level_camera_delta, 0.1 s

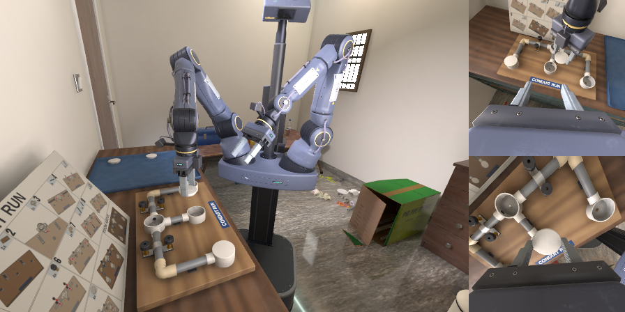R -138 355 611, 0 100 1, 14 -1 99, 58. L 32 256 659, -58 72 -39, -57 -1 82, 60. Base. Camera 478, 1 36 93, 100 -4 0

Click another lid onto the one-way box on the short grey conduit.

R527511479499497500490 L500500500500500500500 B500500500
